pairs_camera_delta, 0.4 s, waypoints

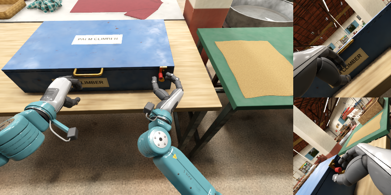R 53 -66 490, -33 -75 57, 94 -23 24, 34, tips 15 22 124, 21 71 125, 5 71 126. L -233 -14 483, 2 5 100, -2 100 -5, 24, tips 15 -27 124, 22 -66 125, 4 -66 125. Base. Head 0 52. Camera 446, 0 -61 -79

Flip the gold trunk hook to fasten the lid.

R: position x=+1 y=+18 z=-17 rotation rx=+0.0 ry=+0.2 rz=-0.5 grip=-2 thumb thumb_x=+0 thumb_y=+1 thumb_z=+0 index index_x=+0 index_y=+0 index_z=+0 middle middle_x=+0 middle_y=+0 middle_z=+0 | L: position x=+0 y=+0 z=+0 grip=-1 thumb thumb_x=+0 thumb_y=+0 thumb_z=+0 index index_x=+0 index_y=+0 index_z=+0 middle middle_x=+0 middle_y=+0 middle_z=+0 | base forward=+0 left=+0 turn_left=+0.0
